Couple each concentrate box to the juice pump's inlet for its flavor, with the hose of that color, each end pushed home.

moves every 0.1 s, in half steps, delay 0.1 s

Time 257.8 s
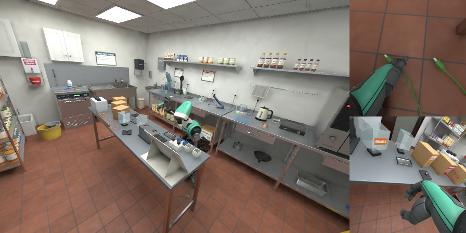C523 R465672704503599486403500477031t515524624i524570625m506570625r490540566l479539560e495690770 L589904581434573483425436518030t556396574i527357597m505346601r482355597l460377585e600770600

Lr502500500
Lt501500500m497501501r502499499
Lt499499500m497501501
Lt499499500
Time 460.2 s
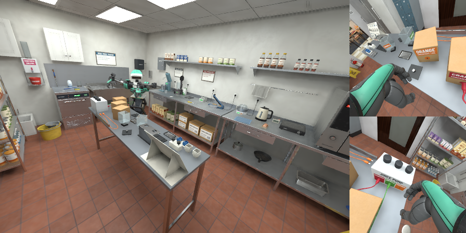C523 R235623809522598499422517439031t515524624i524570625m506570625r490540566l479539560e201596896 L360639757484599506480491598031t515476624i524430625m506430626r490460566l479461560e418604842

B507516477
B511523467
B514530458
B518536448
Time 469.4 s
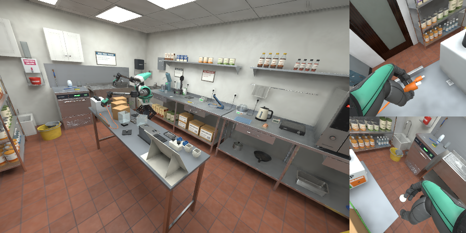C523 R239623843512598481407517532031t515524624i524570625m506570625r490541566l479539560e294596918 L259666698487597519570495571016t515469624i523439625m506438625r490458556l478458551e368616704

L528412487503498508500e539474492
L528412487501498506500
L530412487501498506500
L529414489503498508500
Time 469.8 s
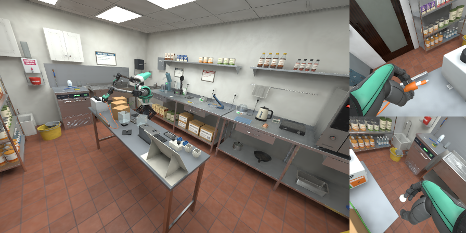C523 R239622843512598481407517532031t515524624i524570625m506570625r490540566l479539560e294596918 L264648695481596521569498572016t515469624i523439625m506438625r490458556l478458551e376611703

L530414487503498508500
L530414487503498506500
L530412487503498506500
L529414489501498508500
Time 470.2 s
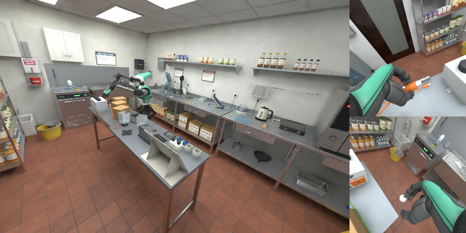C523 R239623843512598481407517532031t515524624i524570625m506570625r490540566l479539560e294596918 L270631693475594522568501573016t515469624i523439625m506438625r490458556l478458551e382608702

L531414489501498508500
L531414489503498506500e518478504
L533414489503498506500e514472505
L533414491501498506500
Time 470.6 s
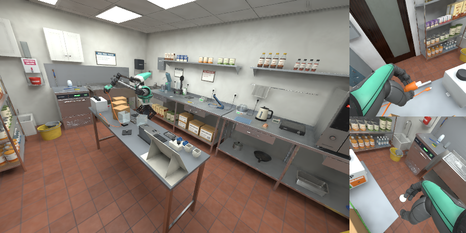C523 R239623843512598481407517532031t515524624i524570625m506570625r490541566l479539560e294596918 L276613691470592523567503574016t515469624i523439625m506438625r490458556l478458551e386604702

L533416491501498506500
L531414491501498506500
L531414489501500506500
L533414489501500506500
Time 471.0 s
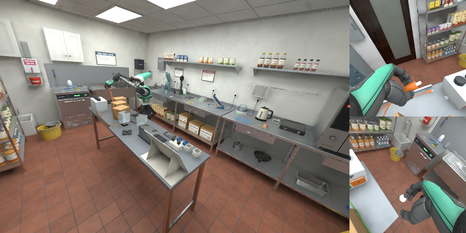C523 R239623843511598481407517532031t515524624i524570625m506570625r490541566l479539560e294596918 L283595689465590524566505575016t515469624i523439625m506438625r490458556l478458551e388600704

L533420491501498508500
L525434493501498506500
L517454496502498504500
L508476497
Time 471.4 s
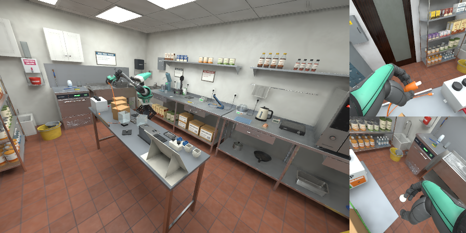C523 R239623843511598481407517532031t515524624i524570625m506570625r490541566l479539560e294596918 L289579687460588525565508576016t515469624i523439625m506438625r490458556l478458551e387595705

hold
hold
Lt502473490r500499500
hold
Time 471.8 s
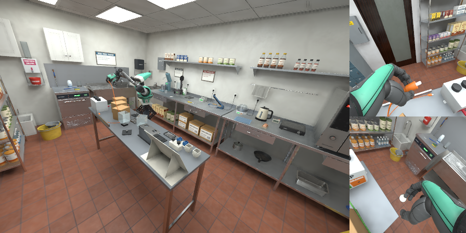C523 R239623843512598481407517532031t515524624i524570625m506570625r490540566l479539560e294596918 L290576686459588525564508576016t515469624i523439625m506438625r490458556l478458551e387594706

hold
hold
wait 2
L510482501498498504500
L518462502495496508500
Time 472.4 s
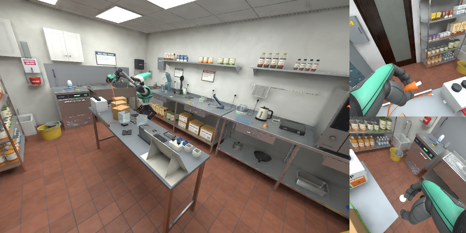C523 R239623843511598481407517532031t515524624i524570625m506570625r490540566l479539560e294596918 L290576686459588525564508576016t515469624i523439625m506438625r490457556l478458551e387594706

L530440501493494513500
L536426500492492515500
L540418498492490517500
L540416500492488517500
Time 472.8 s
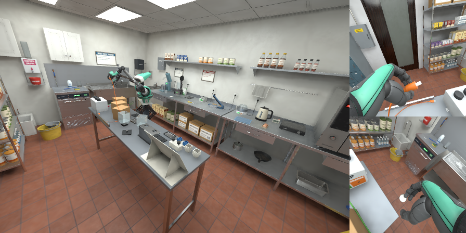C523 R239623843511598481407517532031t515524624i524570625m506570625r490540566l479539560e294596918 L296564686450585519559518579016t515469624i523439625m506438625r490457556l478458551e390593706

L538418500492488517500e517476512
L538416500492490517500
L540416500490490519500
L540418502490490519500
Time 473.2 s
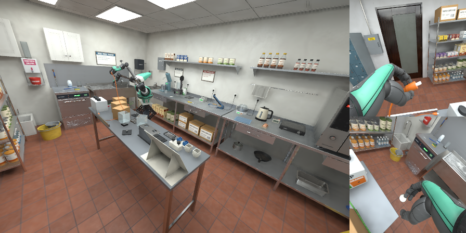C523 R239623843511598481407517532031t515524624i524570625m506570625r490540566l479539560e294596918 L304546686439578510550529582016t515469624i523439625m506438625r490457556l478458551e392588709

L545424509492490517500
L552432518494490517500
L563452533496490516500
L570474545499490512500
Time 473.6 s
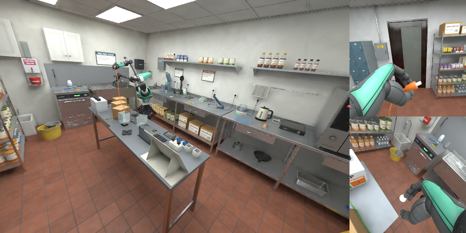C523 R239623843512598481407517532031t515524624i524570625m506570625r490541566l479539560e294596918 L313531688429570501540539583016t515469624i523439625m506438625r490457556l478458551e395584711

L569498555503492506500
L564516557506494505500
L562528561506496503500
L560532561506498501500
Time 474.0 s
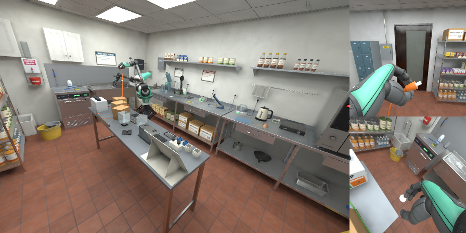C523 R239623843512598481407517532031t515524624i524570625m506570625r490541566l479539560e294596918 L327532699425566498533540586016t515469624i523439625m506438625r490457556l478458551e403587709

L558530560508498499500
L556530558508498499500
L545524547
L533516534504500498500
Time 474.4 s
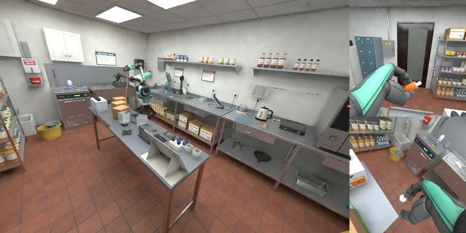C523 R239623843512598481407517532031t515524624i524570625m506570625r490540566l479539560e294596918 L339538711424565500531536588016t515469624i523439625m506438625r490457556l478458551e409592708

L516508516
hold
L500500500500500500500
hold
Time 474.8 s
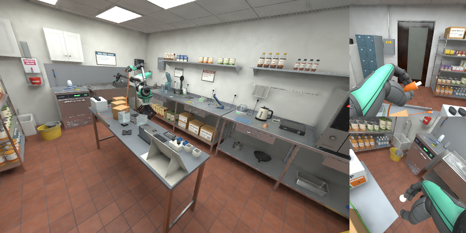C523 R239623843511598481407517532031t515524624i524570625m506570625r490540566l479539560e294596918 L342540714425566501531534589016t514469624i523439625m506438625r490457556l478458551e411594708

hold
L499480508502502502500
L501462514501506508500
L502446522503508512500
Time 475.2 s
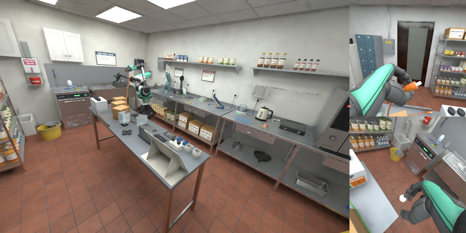C523 R239623843511598481407517532031t515524624i524570625m506570625r490540566l479539560e294596918 L342538715424565502531534589016t514469624i523439625m506438625r490457556l478458551e410593708

L501436526502510516500
L501430528502510516500
L501430528502510516500e472466513
L501430528504510517500e470468513
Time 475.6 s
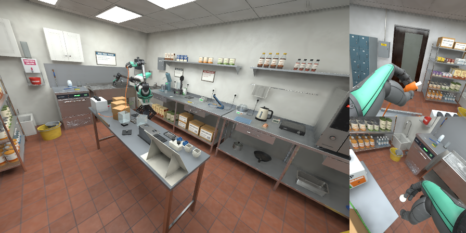C523 R239623843511598481407517532031t515524624i524570625m506570625r490540566l479539560e294596918 L342524721418556508533536587016t514469624i523439625m506438625r490457556l478458551e407587711

L501432528504510517500
L501432528504510519500
L501434526502510518500
L502444522503508514500
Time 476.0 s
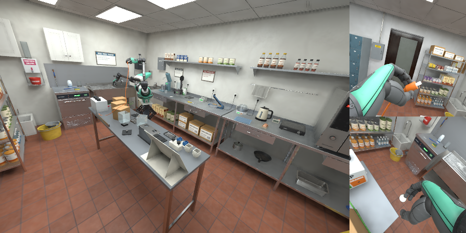C523 R239623843512598481407517532031t515524624i524570625m506570625r490541566l479539560e294596918 L342510727412545516535538585016t514469624i523439625m506438625r490457556l478458551e402580714

L500458516503506510500
L501476510
hold
hold
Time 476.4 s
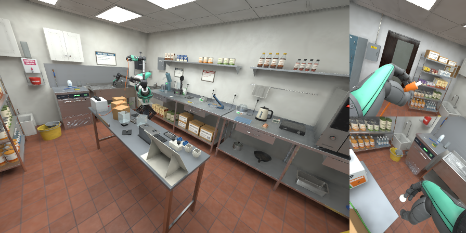C523 R239623843512598481407517532031t515524624i524570625m506570625r490541566l479539560e294596918 L342502730411540520536539585016t514469624i523439625m506438625r490457556l478458551e400575717

hold
hold
hold
hold
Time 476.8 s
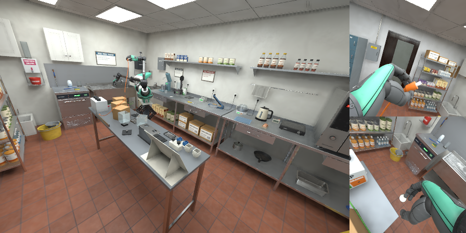C523 R239623843511598481407517532031t515524624i524570625m506570625r490540566l479539560e294596918 L342502730410540520536539585016t514469624i523439625m506438625r490457556l478458551e400575717

B500503504
B499511514
L502500496500500502500 B498521528
B496531541
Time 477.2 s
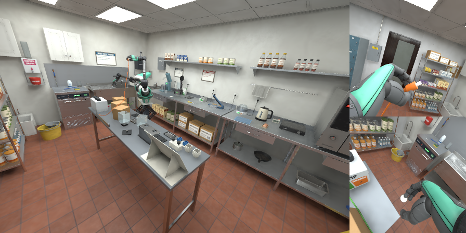C523 R239623839512597481406518530031t515524624i524570625m506570625r490541566l479539560e293596916 L344502729410540517534539585016t514469624i523439625m506438625r490457556l478458551e402575716

B495540553
B493547561
B492551567
B492552570
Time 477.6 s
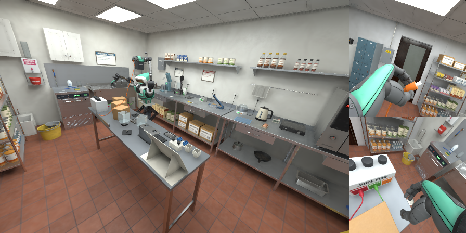C523 R250623802515598484403517515031t515524624i524570625m506570625r490541566l479539560e290596890 L371503709408539503520539590016t514469624i523439625m506438625r490457556l478458551e426576708

B492552571
B492551569
B493548564
B494542556
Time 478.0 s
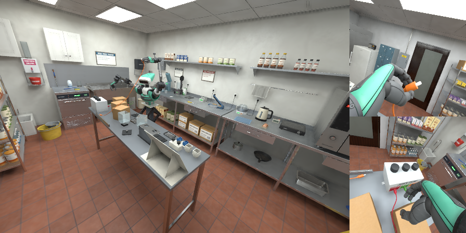C523 R270623760518598487402517495031t515524624i524570625m506570625r490541566l479539560e292596854 L407503692409539485502539592016t514469624i523439625m506438625r490457556l478458551e462576703

B496534545
B497524533
B499514520
hold
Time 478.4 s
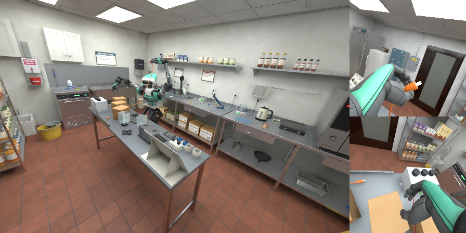C523 R288622737519598490403517484031t515524624i524570625m506570625r490541566l479539560e298596830 L432503686411539475491539592016t514469624i523439625m506438625r490457556l478458551e487576703

hold
hold
hold
hold
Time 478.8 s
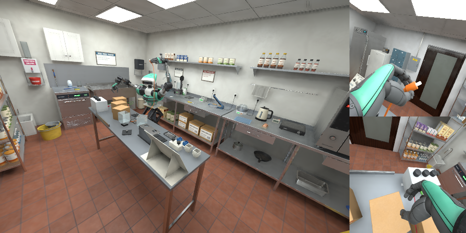C523 R286623736519598489403517483031t515524624i524570625m506570625r490541566l479539560e298596828 L431502687412539474491539591016t514469624i523439625m506438625r490457556l478458551e489576704

hold
hold
hold
hold
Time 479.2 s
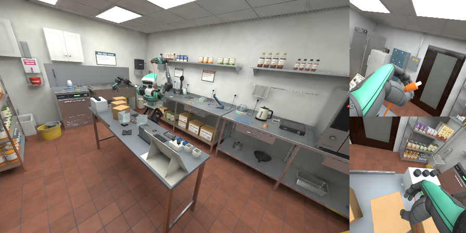C523 R288622736519598489403517483031t515524624i524570625m506570625r490541566l479539560e298596828 L432503686412539474490539591016t514469624i523439625m506438625r490457556l478458551e489576703

hold
hold
hold
hold
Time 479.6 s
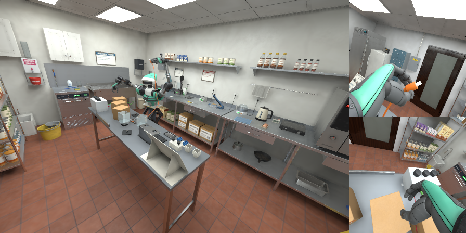C523 R287623736519598489403517483031t515524624i524570625m506570625r490541566l479539560e298596828 L432502686412539474490539591016t514469624i523439625m506438625r490457556l478458551e489576703

hold
hold
hold
hold
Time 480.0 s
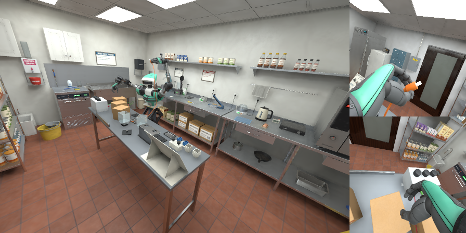C523 R287623736519598489403517483031t515524624i524570625m506570625r490541566l479539560e298596828 L432502687412539474490539591016t514469624i523439625m506438625r490457556l478458551e489576703

hold
R504500498500504496500t500497500i500503500m500504500 L494496499498500502500t504473489i499513495
R510498497501508490500 L486492497494500501500
R519498492502514484500 L477488494490500503500
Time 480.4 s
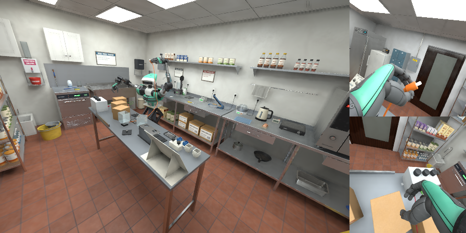C523 R288623736521597489403519485034t515522624i524571625m507572625r490541566l479539560e298596828 L431502686412538473490540591016t515469624i524439625m506438625r490457556l478458551e489576703

R525498491502520478500i500501500 L469484491488500503500
R527500489503524474500 L463480488485502505500e476500483
R529500489503526472500 L457478487483502506500e472502481
R530500487503526472500 L453478487483502506500
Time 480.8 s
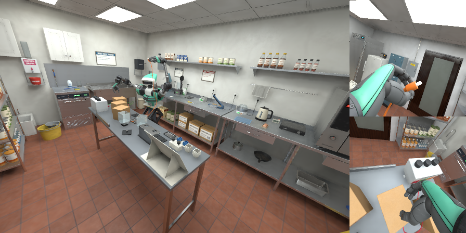C523 R294622734534593487406534499038t515521624i524573625m507574625r490541566l479539560e299593824 L425498684411534471490548587016t515469624i525439625m506438625r490457556l478458551e486575702

R532498487505524472500 L455476487483500506500
R531498489503524472500 L457476487483500506500
R531498489503526472500 L457476487481500508500
R531500491503526472500 L457476487481502508500
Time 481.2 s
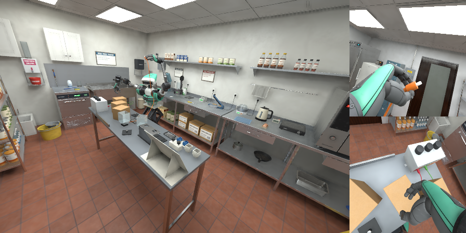C523 R301622731549585481416552517038t515521624i524573625m507574625r490541566l479539560e299592819 L415493681409526467488558581016t515469624i525439625m506438625r490457556l478458551e481575699

R531500489503526472500 L457476487483502506500
R531500489503524472500 L457476487483500506500
R531498489503524472500 L459474488483500506500
R533500489503526472500e501498494 L461472490483502506500
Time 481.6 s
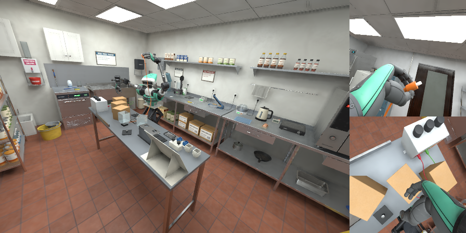C523 R308621729560575473432566532038t515521624i524573625m507574625r490541566l479539560e299592816 L406488678408518465486567573016t515469624i525439625m506438625r490457556l478458551e477575697

R533500489503526472500 L463472490483502506500
R533500491503524472500 L463472488483500506500
R533500491503524472500 L465470490483500506500
R531500491503526472500 L465468488483500506500
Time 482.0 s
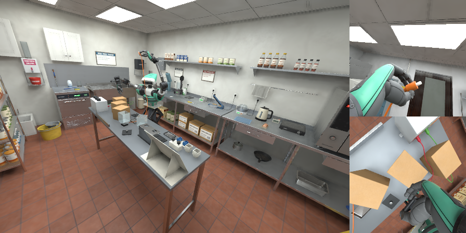C523 R315621726568563463453576544038t515521624i524573625m507574625r490541566l479539560e298592815 L398482676407511464483574565016t515469624i525439625m506438625r490457556l478458551e473574697

R533500491503526472500 L465468490485500507500
R533500489503524472500 L467468490485502507500
R533500489503524472500 L471468491485502507500
R533500491503526472500 L471468489485500505500
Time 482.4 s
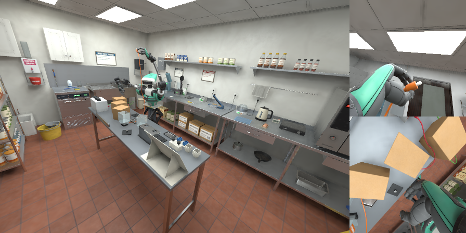C523 R322621724571551451477582553038t515521624i524573625m507574625r490541566l479539560e297594816 L391475674407503464481580557016t515469624i525439625m506438625r490457556l478458551e467572697

R535500492503526472500 L471466489485500505500
R535500492503524472500 L469466493483500506500
R533500491503524472500e498508516 L471468493483500506500
R533500491503524474500 L473470491485500505500
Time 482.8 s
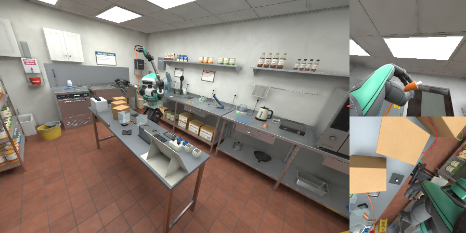C523 R329621721570538439504582557038t515521624i524573625m507574625r490541566l479539560e296597818 L385468672407496464478585548016t515469624i525439625m506438625r490457556l478458551e460570698

R531500491500522478500 L477472492489500505500
R523500494502516482500 L483478494491500505500
R514500497501510488500 L488486497494500503500
R508500499 L494492497
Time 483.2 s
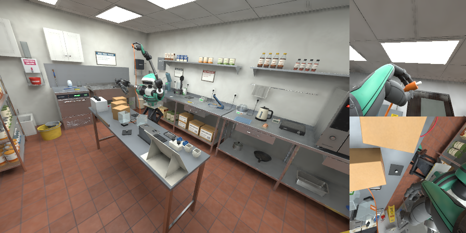C523 R334620719565530430524579556038t515521624i524573625m507574625r490541566l479539560e296599821 L381463670407491465476588541016t515469624i525439625m506438625r490457556l478458551e454567701

R504500500500502498500
hold
hold
R500498500
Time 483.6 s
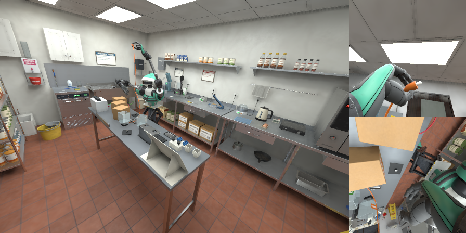C523 R335620719565529429526579556038t515521624i524573625m507574625r490541566l479539560e296599822 L380462670407491465476588540016t515469624i525439625m506438625r490457556l478458551e453567701

hold
hold
R500500500
R500498500
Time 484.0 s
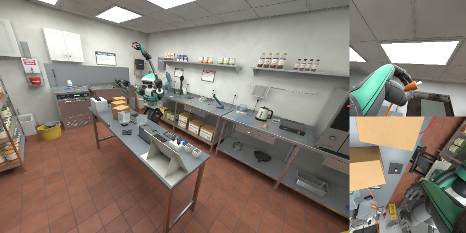C523 R335620719565529429526579556038t515521624i524573625m507574625r490541566l479539560e296599822 L380462670407491465476588541016t515469624i525439625m506438625r490457556l478458551e453567701

R500490502e496506500 L502490504e504490502
R502478502498500500500e494504497 L503476506e506478505
R502464502e494494497 L505462509498502502500e505464507
R502454502e497484494 L503454506e501456510
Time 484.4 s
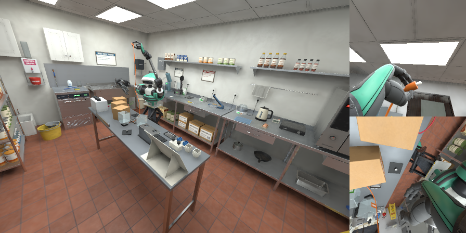C523 R335617719565528429526579555038t515521624i524573625m507574625r490541566l479539560e295600821 L381459670407490465476588540016t515469624i525439625m506438625r490457556l478458551e453565702

R500446502e499478492 L502446502e496448520
R500448500e501474492 L500446500e494446519
R500458500e501472494 L500456498e501454510
R500462500e500472496 L498462498e504458504
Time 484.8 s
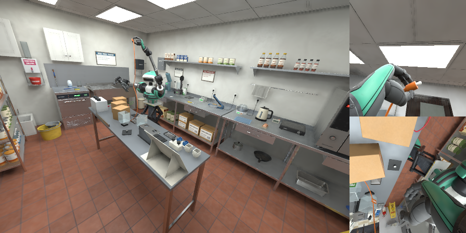C523 R335606719565528429526579555038t515521624i524573625m507574625r490541566l479539560e295596820 L381448671407490466475588540016t515469624i525439625m506438625r490457556l478458551e453555705

R500460500e500470496 L500460498e501456506
R500460500e500470496 L500460498e499458506
R500462500e500470496 L500462500e502460504
R500464500e500470496 L500462500e502460502
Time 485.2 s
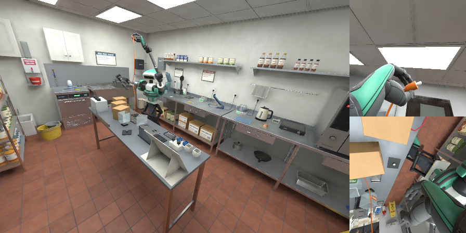C523 R335598719565528429526579555038t515521624i524573625m507574625r490541566l479539560e295590819 L381440671407490466475588540016t516469624i525439625m506438625r490457556l478458551e453546707

R500460500e500470496 L500460500e502458504
R500462500e500470496 L498462498e502458502
R500462500e501470494 L498462498e502458502
R500462500e501472494 L498462498e500460500
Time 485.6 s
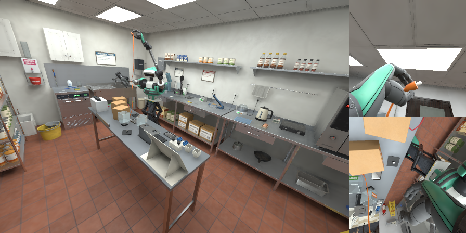C523 R335590719565528429526579555038t515521624i524573625m507574625r490541566l479539560e296584819 L381432671407490466475588540016t516469624i525439625m506438625r490457556l478458551e453538708

R500460500e501472494 L498460498e500458502
R498462500e501472494 L498460498500498498500e502458500
R498460500e501472492 L500458498i497514495e502456500
R500462500e501474492 L500460500500500500500e504458496
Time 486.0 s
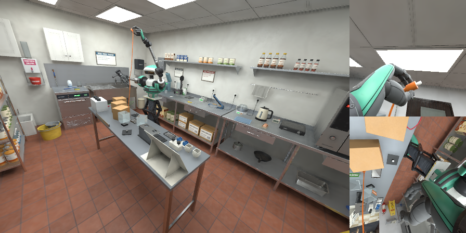C523 R335582719565528429526579555038t515521624i524573625m507574625r490541566l479539560e296578818 L380424670407490465476588540016t516469624i525439625m506438625r490457556l478458551e453529708

R500470500502500500500e499478494 L500470498e511466489
R500482500e499492492 L500482498e511478489
R500494498e499506492
hold
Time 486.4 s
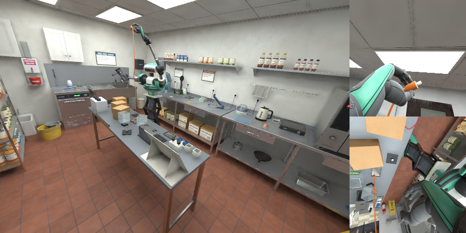C523 R335577719565528430526579556038t515521624i524573625m507574625r490541566l479539560e296574816 L380419670407490465476588540016t516469624i524439625m506438625r490457556l478458551e455522707

hold
hold
hold
hold
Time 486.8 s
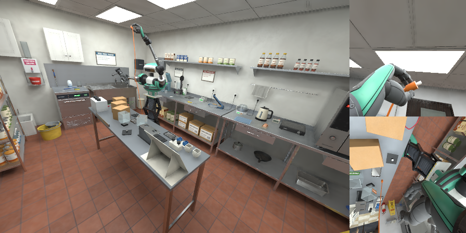C523 R335577719565528430526579556038t515521624i524573625m507574625r490541566l479539560e296575816 L380419670407490465476588540016t516469624i524439625m506438625r490457556l478458551e455522706

hold
hold
hold
hold
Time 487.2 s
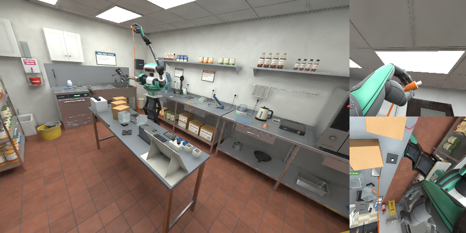C523 R335577719565528430526579556038t515521624i524573625m507574625r490541566l479539560e296575816 L380419670407490465476588540016t516469624i524439625m506438625r490457556l478458551e455522706

hold
hold
hold
Lt501473490
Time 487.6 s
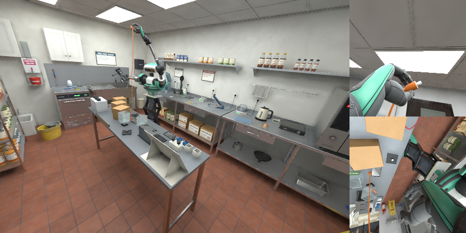C523 R335577719565528430526579556038t515521624i524573625m507574625r490541566l479539560e296575816 L380419670407490465476588540016t516469624i524439625m506438625r490457556l478458551e455522706

hold
hold
hold
hold
